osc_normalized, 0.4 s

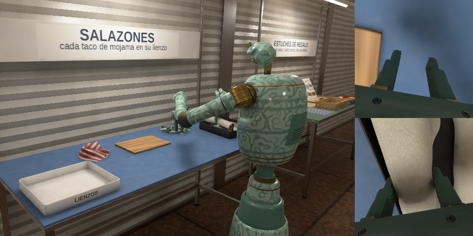R 557 -254 93, 0 -1 -100, -12 -99 1, 50. L 519 201 114, 1 0 -100, -100 -2 -1, 38. Base. Camera -795 1474 643, 70 -67 -24, -69 -73 2

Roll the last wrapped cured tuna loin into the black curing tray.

[0.001, -0.011, -0.212, 0.000, 0.000, 0.000, 0.17, 0.000, 0.000, 0.000, 0.000, 0.000, 0.000, 0.31, 0.000, 0.000, 0.000]
